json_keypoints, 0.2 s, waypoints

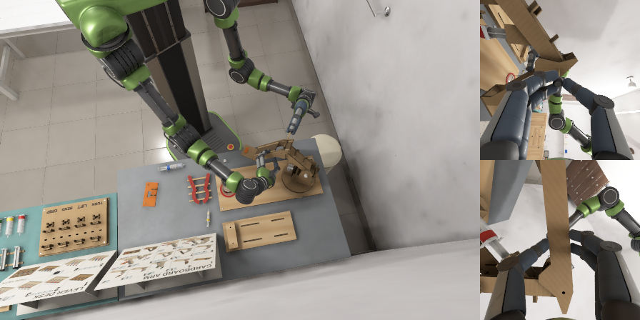R 576 56 1001, -59 76 -28, -75 -38 53, 25, tips 0 -22 145, 12 20 146, -12 19 146. L 563 180 1071, 43 -90 0, -1 -1 100, 4, tips 0 11 145, 12 -11 146, -12 -9 146. Base. Camera 853 -320 2096, -29 22 -93, 63 77 -1
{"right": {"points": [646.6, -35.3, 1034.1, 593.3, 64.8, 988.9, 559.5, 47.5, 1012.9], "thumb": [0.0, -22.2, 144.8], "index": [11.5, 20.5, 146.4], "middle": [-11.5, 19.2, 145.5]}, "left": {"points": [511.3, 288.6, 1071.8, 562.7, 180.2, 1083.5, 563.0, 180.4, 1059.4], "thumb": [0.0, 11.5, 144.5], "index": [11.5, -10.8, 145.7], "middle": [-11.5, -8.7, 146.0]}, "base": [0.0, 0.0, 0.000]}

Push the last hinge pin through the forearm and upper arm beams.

{"right": {"points": [646.7, -35.3, 1034.1, 588.1, 62.2, 992.7, 564.7, 50.2, 1009.3], "thumb": [0.0, 5.8, 131.9], "index": [11.5, -3.7, 137.2], "middle": [-11.5, -5.8, 134.3]}, "left": {"points": [515.2, 279.6, 1072.0, 567.4, 171.5, 1081.6, 567.6, 171.7, 1061.6], "thumb": [0.0, 3.5, 141.4], "index": [11.5, -1.0, 141.2], "middle": [-11.5, -4.9, 144.5]}, "base": [-0.2, -0.5, 0.001]}
